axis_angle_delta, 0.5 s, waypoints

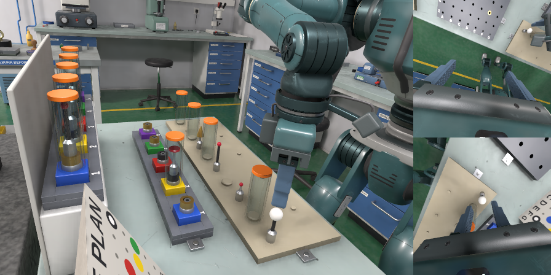R 491 58 964, -1 0 -100, 76 65 0, 41. L 370 251 1159, 0 0 -100, 0 -100 0, 110. Base. Camera 794 304 1213, -49 -76 -42, -86 51 8

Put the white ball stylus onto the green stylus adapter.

right position: 0.0 0.0 -5.7; gripper: 1.7
